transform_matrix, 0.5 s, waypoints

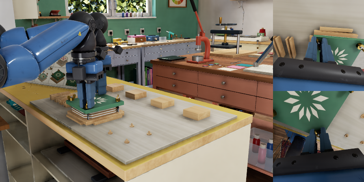R 452 -53 923, 0 0 -100, 58 -81 0, 14. L 564 52 923, 0 0 -100, -11 -99 0, 14. Base. Camera 78 -758 1163, 60 76 -25, 78 -63 -2
right matrix: 0.811 0.584 0.001 0.452 0.584 -0.811 -0.003 -0.053 -0.001 0.003 -1.000 0.923; gripper: 0.014
left matrix: 0.994 -0.110 0.003 0.564 -0.110 -0.994 -0.002 0.052 0.004 0.002 -1.000 0.923; gripper: 0.014
base: 0.000 0.000 0.000

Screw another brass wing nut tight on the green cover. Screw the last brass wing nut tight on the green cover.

right matrix: 0.811 0.585 0.003 0.452 0.585 -0.811 -0.006 -0.054 -0.001 0.006 -1.000 0.923; gripper: 0.037
left matrix: 0.994 -0.110 0.003 0.564 -0.110 -0.994 -0.002 0.052 0.003 0.002 -1.000 0.923; gripper: 0.040
